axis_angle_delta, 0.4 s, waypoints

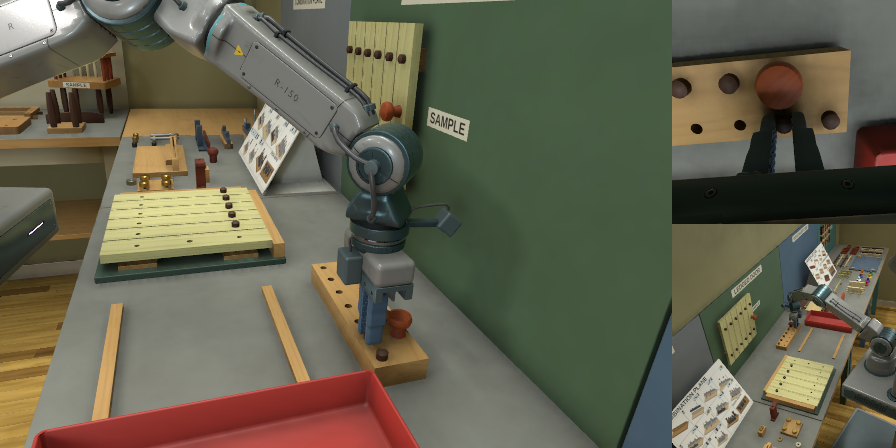R 695 -154 855, 0 0 -100, 21 -98 0, 13. Base. Camera 581 -662 1212, 11 92 -38, 99 -10 5

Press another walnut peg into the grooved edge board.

position: 0.0 0.0 1.7; rotation: -0.02 -0.84 0.54 0.1; gripper: 0.0
base: 0.0 0.0 0.0
